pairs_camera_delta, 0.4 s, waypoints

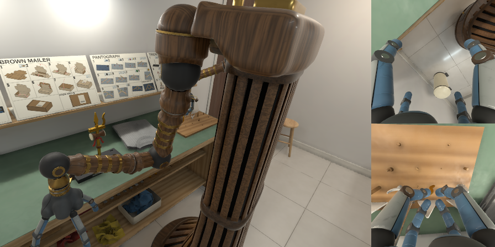R -14 -89 1719, -14 90 40, -99 -12 -8, 25, tips 0 -22 179, 22 0 178, 0 23 179, -22 0 179. L -429 380 769, -10 89 44, 56 -32 77, 195, tips 0 110 179, 110 0 179, 0 -110 179, -110 0 179. Base. Camera 791, 10 -89 -45

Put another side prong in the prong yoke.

R: position x=-4 y=+32 z=+15 rotation rx=-0.7 ry=-0.9 rz=+0.8 grip=-1 thumb thumb_x=+0 thumb_y=+0 thumb_z=+0 index index_x=+0 index_y=+0 index_z=+0 middle middle_x=+0 middle_y=+0 middle_z=+0 ring ring_x=+0 ring_y=+0 ring_z=+0 | L: position x=+0 y=+0 z=+0 | base forward=+0 left=+0 turn_left=+0.0
